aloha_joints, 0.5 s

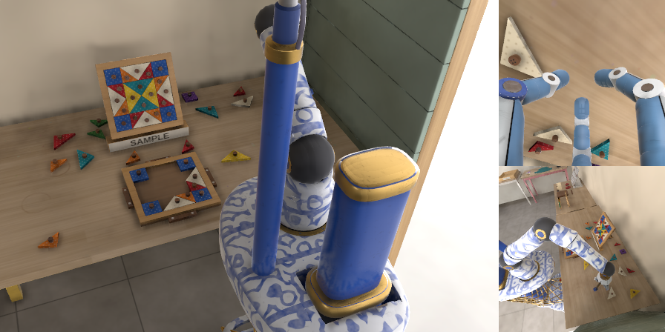R joints 4 54 -26 85 29 50 -135, 560 -187 69, -1 2 -100, -9 100 2, 32, tips 0 -24 146, 21 12 147, -20 12 146. Torso joints 577. Base. Camera -702 492 1107, 68 -31 -67, -38 -92 4
[0.068, 0.938, -0.459, 1.475, 0.506, 0.864, -2.362, 0.22, 0.000, -0.024, 0.146, 0.021, 0.012, 0.147, -0.020, 0.012, 0.146, 0.577, 0.000, 0.000, 0.000]

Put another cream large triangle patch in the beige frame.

[0.256, 1.156, -0.443, 1.053, 0.492, 1.042, -2.320, 0.22, 0.000, -0.023, 0.146, 0.021, 0.012, 0.147, -0.020, 0.011, 0.146, 0.577, 0.000, 0.000, 0.000]
